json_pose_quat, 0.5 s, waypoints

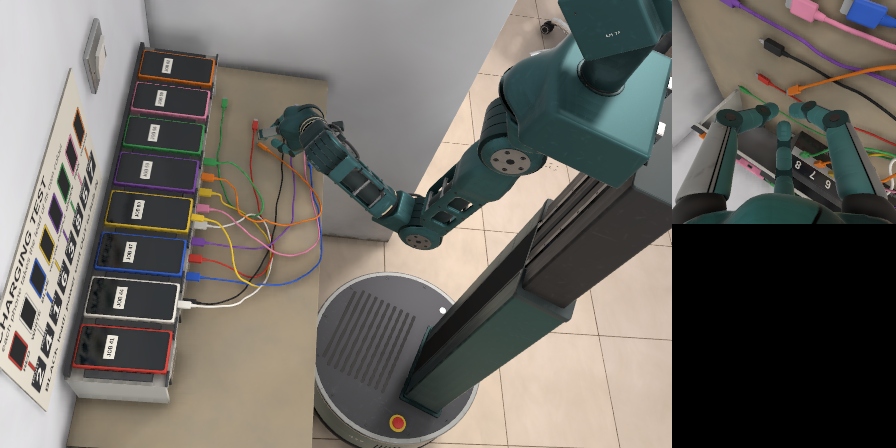R 509 -51 70, 59 -11 -80, -16 96 -25, 16, tips 0 -16 153, 14 8 153, -14 8 153. Base. Camera 205 733 1228, 7 -49 -87, -89 -41 17
{"arm": {"position": [0.509, -0.051, 0.070], "rotation": [0.301, -0.115, 0.942, -0.096], "gripper": 0.016, "thumb": [0.000, -0.016, 0.153], "index": [0.014, 0.008, 0.153], "middle": [-0.014, 0.008, 0.153]}, "base": [0.000, 0.000, 0.000]}

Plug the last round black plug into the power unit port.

{"arm": {"position": [0.500, -0.097, 0.053], "rotation": [0.095, -0.210, 0.935, -0.268], "thumb": [0.000, -0.017, 0.153], "middle": [-0.014, 0.009, 0.153]}, "base": [0.000, 0.000, 0.001]}
